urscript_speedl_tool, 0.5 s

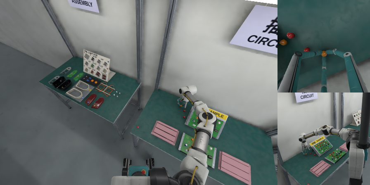R 463 1099 609, 0 100 0, -4 0 100, 13, tips 0 -12 197, 12 8 199, -10 7 199. Base. Camera 1880, 0 81 58, 100 1 0

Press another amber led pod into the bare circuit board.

speedl(in_tool([0.007, -0.101, -0.121, -0.03, 0.00, -0.17]), a=5)
rq_move(194)
set_thumb([0.000, 0.000, 0.000])
set_index([0.000, 0.000, 0.000])
set_middle([0.000, 0.000, 0.000])
set_base([0.000, 0.000, 0.000])
